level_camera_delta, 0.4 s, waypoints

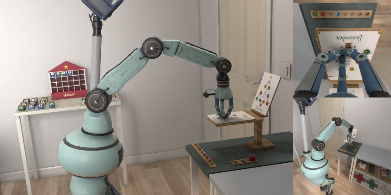R 347 519 1644, -1 100 0, 35 0 94, 3, tips 0 -8 148, 8 6 148, -8 5 147. Base. Camera 1517, -2 24 97, 100 7 0

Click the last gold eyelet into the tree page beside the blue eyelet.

R500516500500500500497t500511494i487492492m512493492 B500500500
